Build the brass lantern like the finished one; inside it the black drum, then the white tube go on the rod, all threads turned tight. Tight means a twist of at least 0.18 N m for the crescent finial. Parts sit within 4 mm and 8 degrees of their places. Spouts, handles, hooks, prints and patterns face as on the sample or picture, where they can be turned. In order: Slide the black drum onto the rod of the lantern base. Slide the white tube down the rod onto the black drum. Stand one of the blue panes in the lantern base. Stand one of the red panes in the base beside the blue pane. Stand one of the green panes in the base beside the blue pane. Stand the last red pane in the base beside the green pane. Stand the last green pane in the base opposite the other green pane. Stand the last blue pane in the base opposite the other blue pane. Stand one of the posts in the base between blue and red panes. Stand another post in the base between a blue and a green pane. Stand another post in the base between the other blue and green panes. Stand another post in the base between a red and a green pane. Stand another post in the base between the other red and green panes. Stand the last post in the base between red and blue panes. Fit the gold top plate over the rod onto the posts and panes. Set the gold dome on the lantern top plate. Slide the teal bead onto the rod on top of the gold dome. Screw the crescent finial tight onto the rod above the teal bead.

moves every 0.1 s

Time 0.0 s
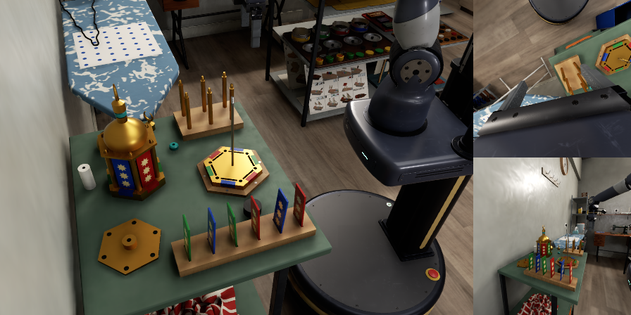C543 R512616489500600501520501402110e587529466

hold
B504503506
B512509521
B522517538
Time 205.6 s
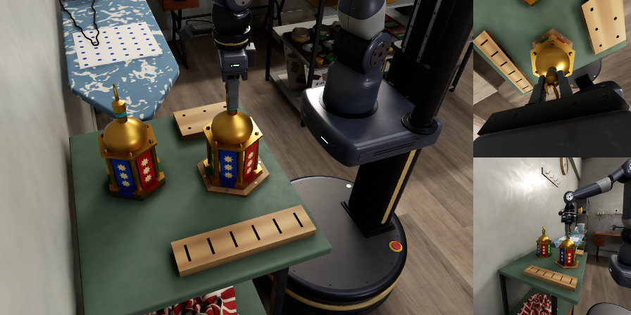C543 R500620419501600500496500600025e563529465

R501499500501555499500
R501499500501557499500
R500499500501557499500
R500499500501557499500
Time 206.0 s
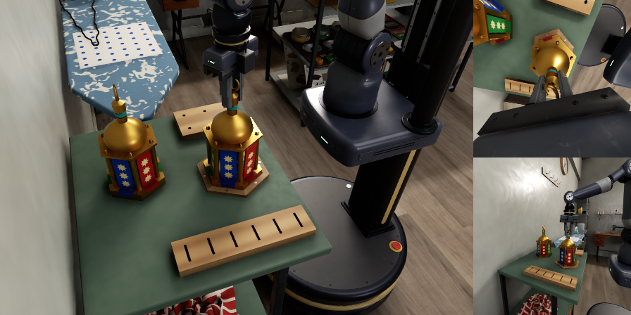C543 R500620419501600499570500571025e563529465

R500499500501557499500
R500500500501557499500
R500500500501557499500
R500499500501557499500
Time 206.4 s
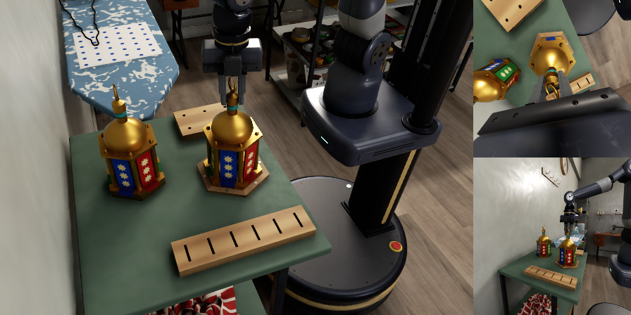C543 R500620419500600500600500495025e563529465

R500499500500557499500
R500499500500556499500
R500500500500557499500
R500500500500557499500
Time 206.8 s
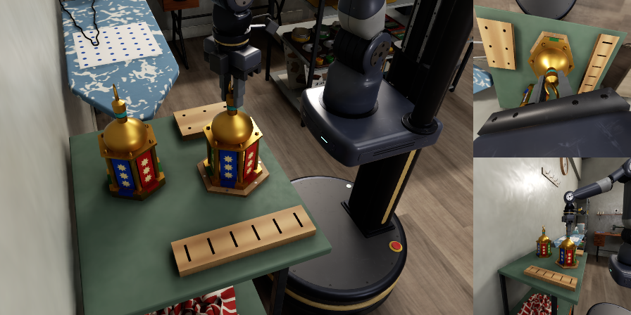C543 R500620419500600500563500423025e563529465

R500500500500557499500
R500499500500556499500
R500499500500556499500
R500500500500556500500
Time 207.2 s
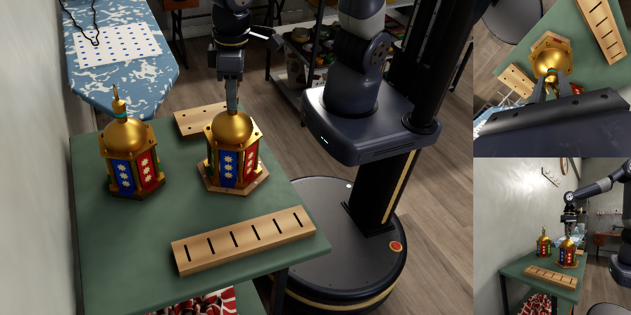C543 R500620419501600500485500401025e563529465

R500500500501556500500
R500500500501556499500
R500500500501557499500
R500499500501556499500
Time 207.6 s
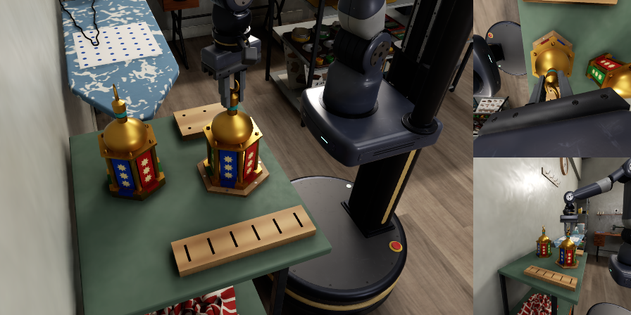C543 R500620419501600499416500445025e563529465

R500499500501556499500
R500499500501553500500
R500499500500534500500
R500499501500513500500
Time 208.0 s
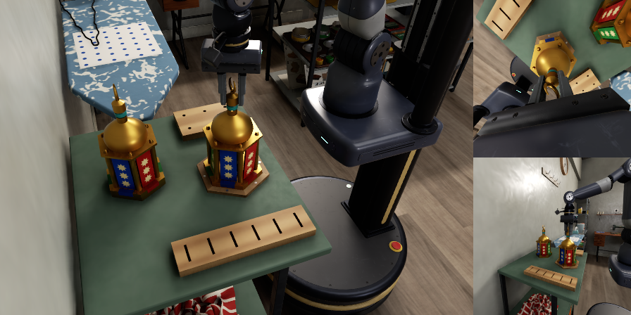C543 R500620419500600500401500510025e563529465

hold
hold
hold
hold
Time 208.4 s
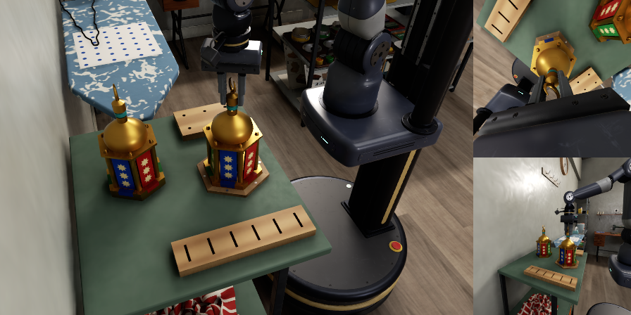C543 R500620419500600500401500512025e563529465

hold
hold
hold
hold
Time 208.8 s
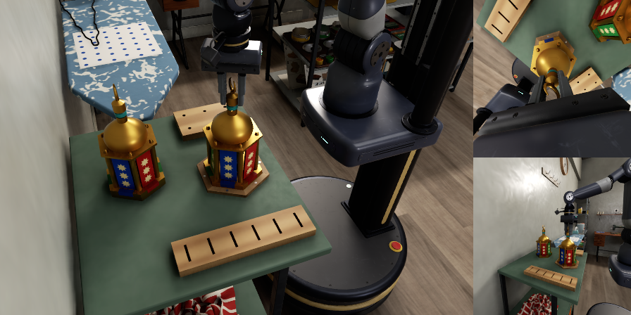C543 R500620419500600500401500512025e563529465

R500499501500500500517
hold
hold
R501499501
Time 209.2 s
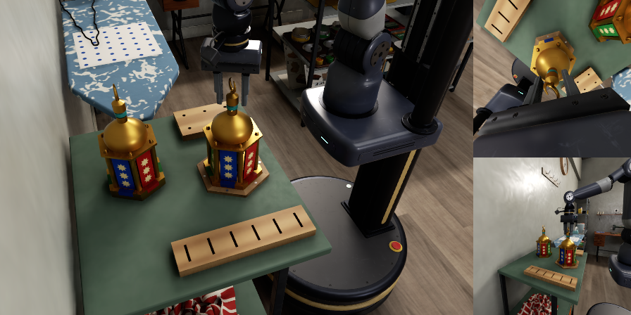C543 R500620419500600500401500512042e563529465

hold
hold
R500500501500488500500
R500500501500466500500
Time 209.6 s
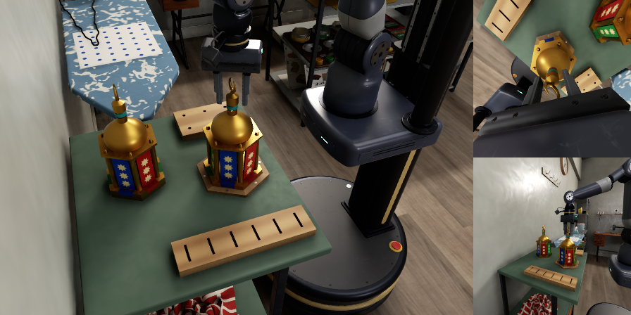C543 R500620419500600500400500506042e563529465

R500500501499451500500
R500499501499445500500
R500499501499444500500
R500499501499444500500
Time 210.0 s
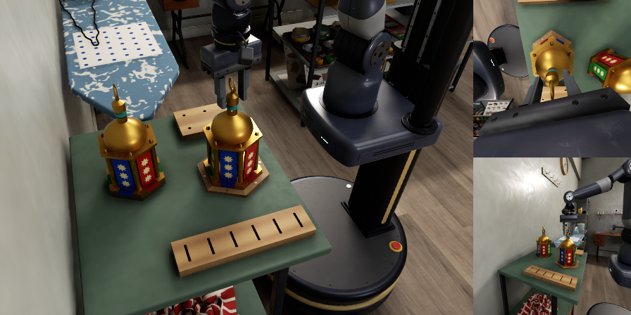C543 R500619419501600500425500434042e563529465

R501500501499444501500
R501500501499445501500
R500499501500445501500
R500499501500445500500
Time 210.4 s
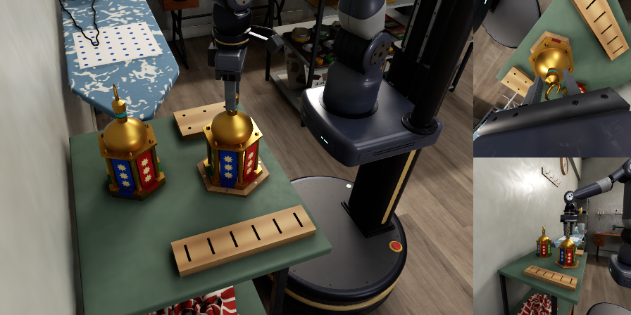C543 R500619419500600500497500400042e563529465

R500500501500445500500
R500500501499445500500
R500500501499444500500
R500499501499445501500
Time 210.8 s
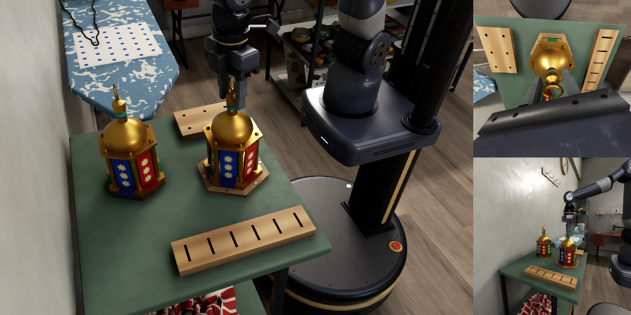C543 R500620419501600500572499431042e563529465

R500499501499457501500
R501500501500479500500
hold
hold
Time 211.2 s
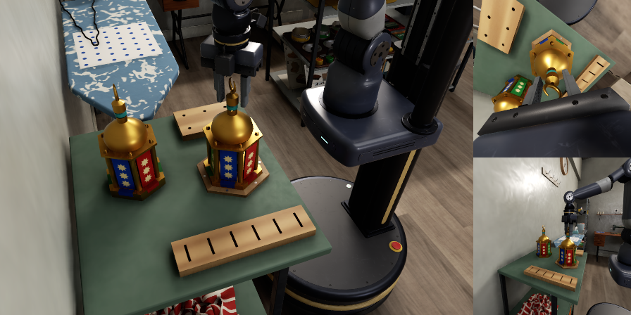C543 R500620419501600500593499463042e563529465

R500499501500500500460
R500499501500500500460
R500499501500500500462
hold
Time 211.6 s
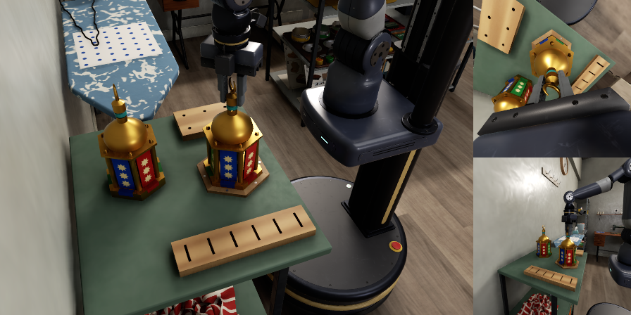C543 R500620419501600500593499463026e563529465

hold
hold
hold
hold
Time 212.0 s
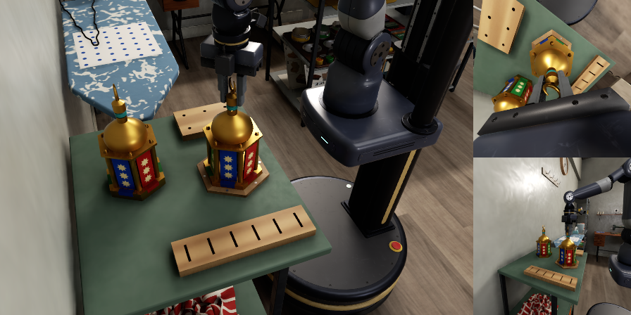C543 R500620419501600500593499463025e563529465

hold
R500500500500522500500
R500500500500541500500
R500500501500532500500
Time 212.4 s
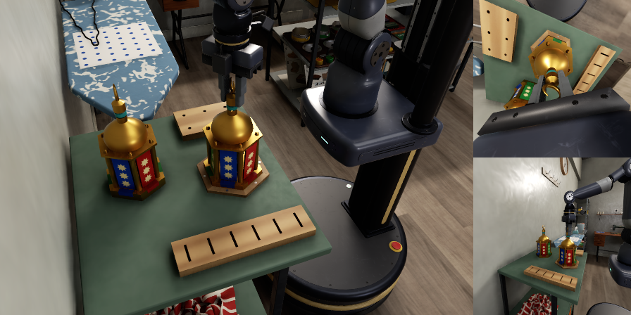C543 R501620419500600500579500439025e563529465

hold
hold
hold
R500500500499502499523
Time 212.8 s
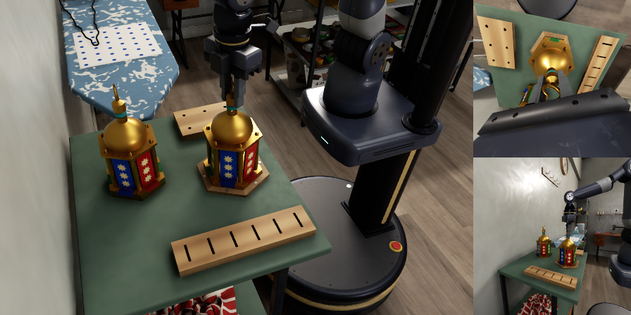C543 R501620419500600500573500431025e563529465

hold
hold
hold
hold
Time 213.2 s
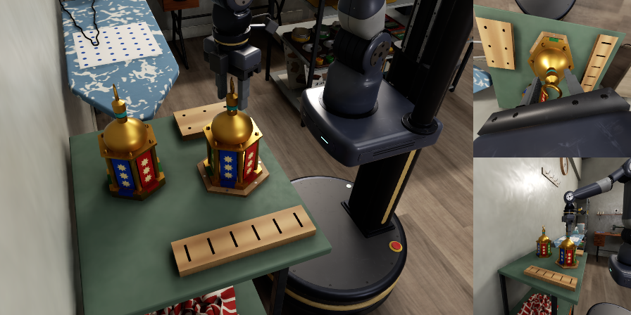C543 R500620419501600499572499430048e563529465

hold
R500494501500500500522
R500483501
R500472501
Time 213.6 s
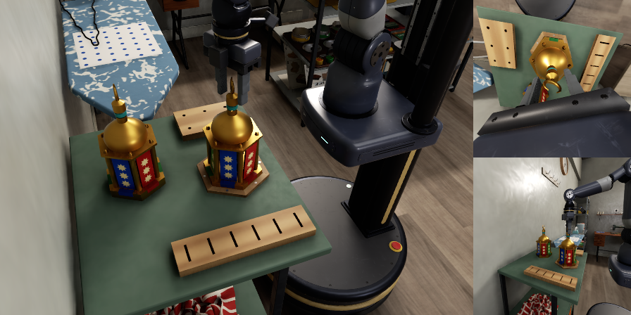C543 R500615419501600499572499430048e564529466

R500462501
R504462504
R511470509
R520479514
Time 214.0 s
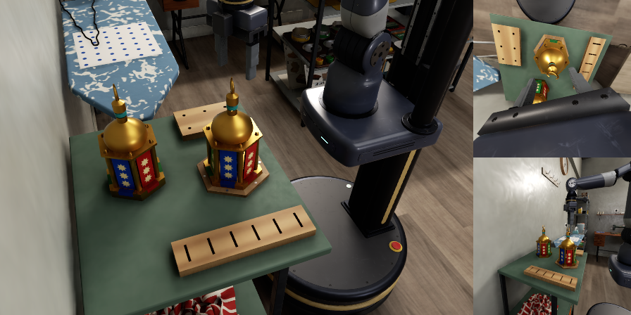C543 R503601421501600499572499430070e569527469

R529487519
R530493520
R523497515
R514499509
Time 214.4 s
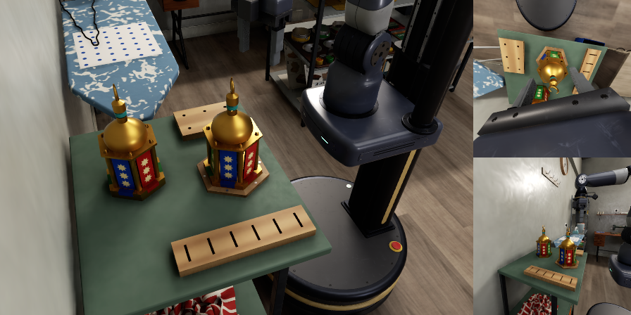C543 R514598428500600499572499430070e580526477

hold
hold
R499500501
hold
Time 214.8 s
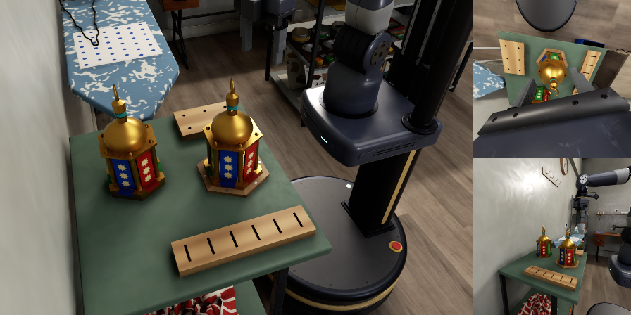C543 R515598429501600499572499430070e582526478

R497500499500497500460
R492500495500492500460
R486500492500484500460
R483500490500475500466
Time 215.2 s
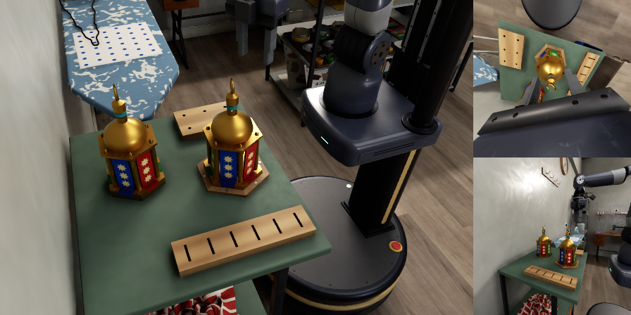C543 R511598426501600500583499444046e578526476

R482501489500469501500
R481502489500467501500
R482504489500467501500
R483508490500466500500
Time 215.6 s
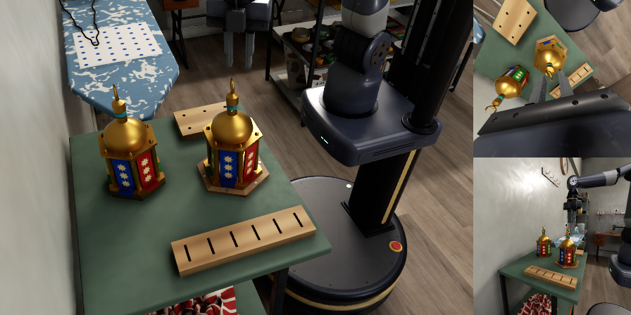C543 R503600421500600501599500490026e571527470

R488515492500472500500
R493523496499482501500
R497526499499491501500
R500523500500497500500
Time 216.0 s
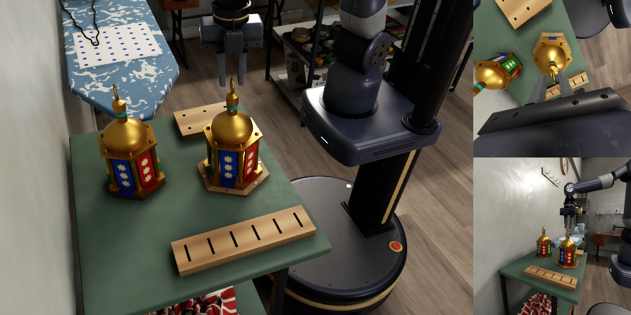C543 R500609419500600500599500514026e566528467

R500516501
R500508501
R500503501
hold
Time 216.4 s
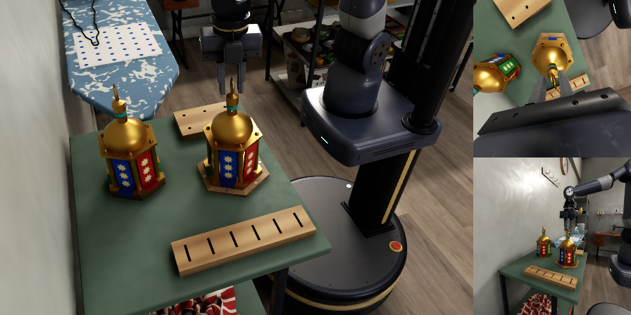C543 R500613419500600501599500514026e565528466

R501500501
hold
hold
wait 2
R501500500500500500474
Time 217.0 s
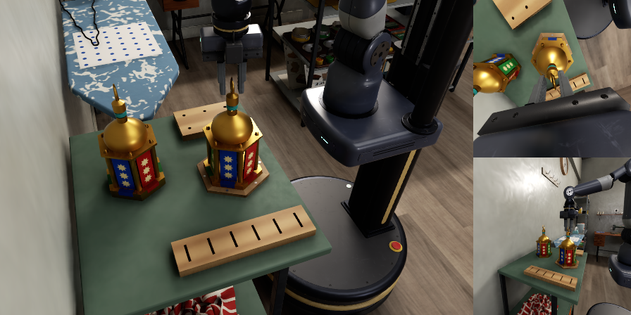C543 R500613419500600501599500514025e565528466

hold
hold
R500499501
hold
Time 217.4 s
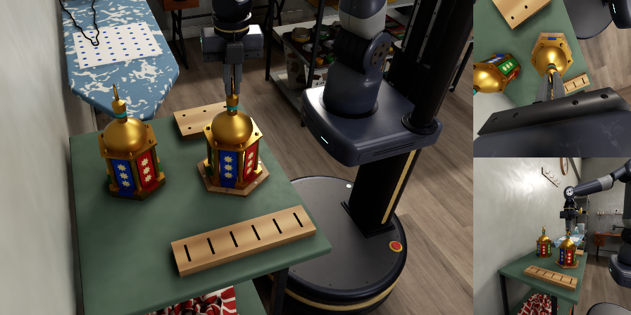C543 R500613419500600501599500514007e565528466

hold
R500499501500499501500
R500499501500493501500
R500499501500486500500
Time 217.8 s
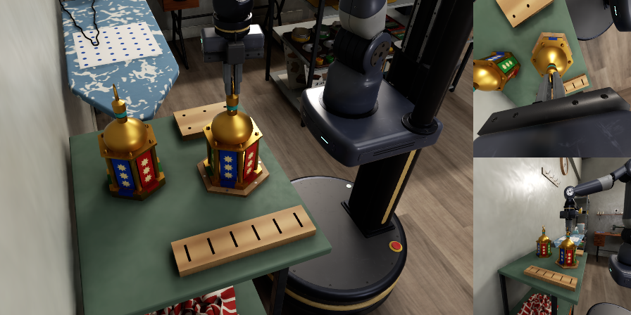C543 R500613419500600501598500520007e565528466

R500499501499483500500
R500499501499484500500
R500499501500489500500
R500499501500494500500
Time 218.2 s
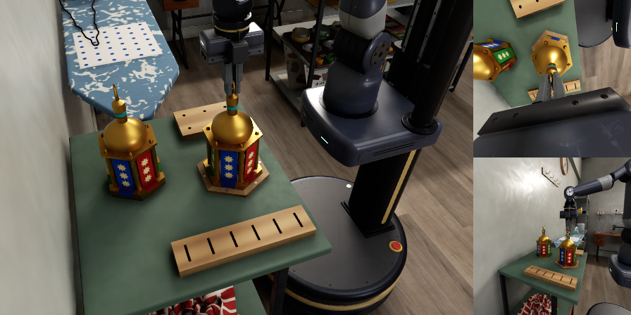C543 R500613419500600500593500537007e565528466

hold
hold
hold
hold
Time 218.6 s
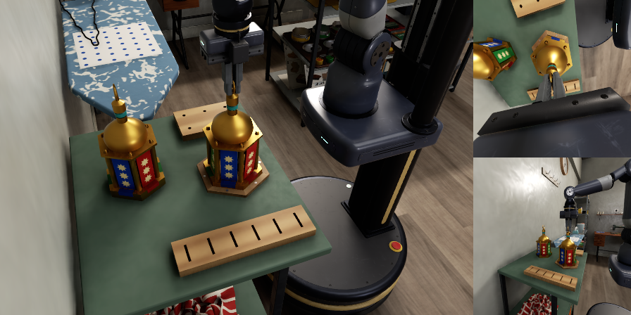C543 R500613419500600500593500538007e565528466

R499499501500506500500
R499499501500513500500
R499499501500513501500
R500499500500508501500
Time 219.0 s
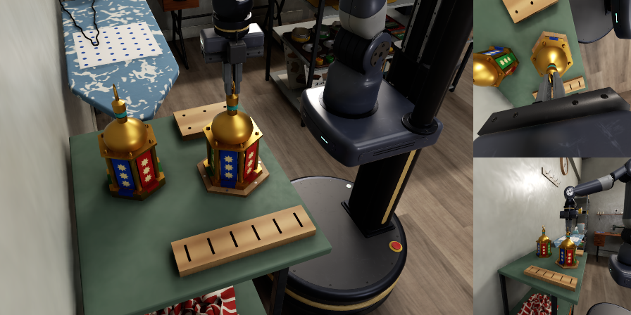C543 R500613419500600500597500525007e565528466

hold
R500499501500502500500
hold
hold
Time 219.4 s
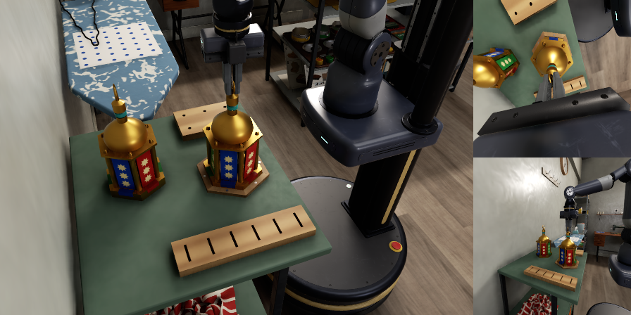C543 R500613419500600500597500523007e565528466

R500499501500501500540
R500499501500501500540
R500499501500501500535
hold
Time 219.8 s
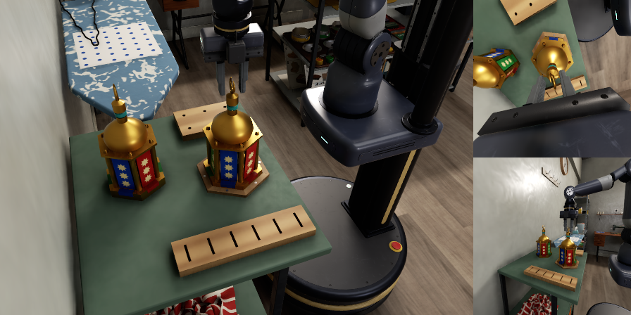C543 R500613419500600501598500522035e565528466

hold
hold
hold
hold
R500494500500500500522
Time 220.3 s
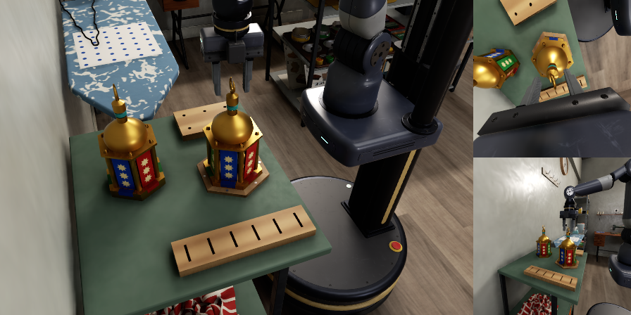C543 R500613419500600501598500522048e565528466

R500484500
R500472501
R501463502
R505463504
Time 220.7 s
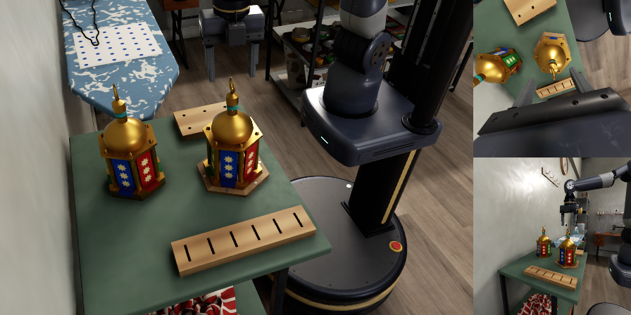C543 R500602419500600501598500522070e567528468

R511469508
R520479514
R529487520
R529493520
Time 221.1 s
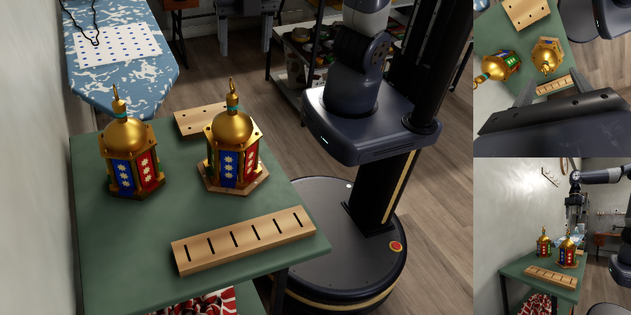C543 R508592424499600500598501522070e576526474

R523497516
R513500509
R505500504
hold
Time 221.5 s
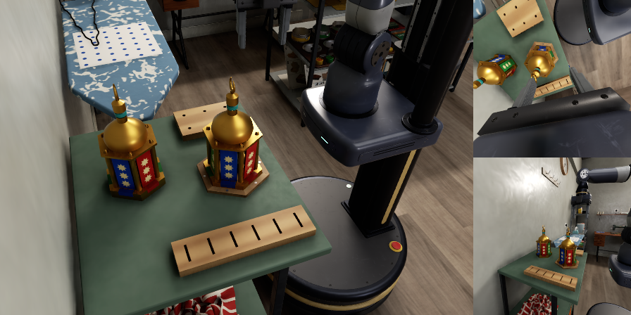C543 R515592429499600501598501522070e582526479

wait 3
R500500500
hold
R499500500
hold
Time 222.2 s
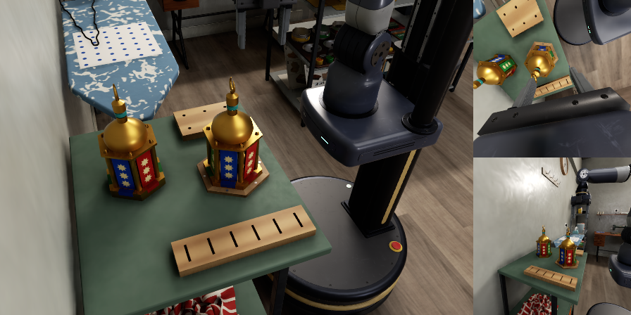C543 R515592428500600501598500522070e582526479

hold
hold
hold
hold
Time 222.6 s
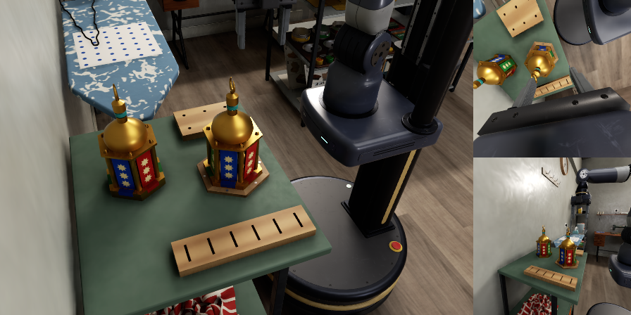C543 R515592428500600501598500522070e582526479

hold
hold
hold
hold
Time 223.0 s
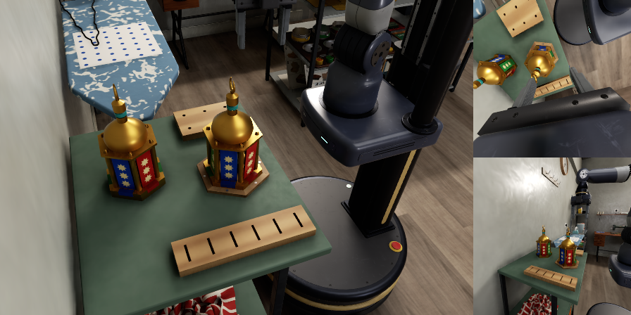C543 R515592428500600501598500522070e582526479

done
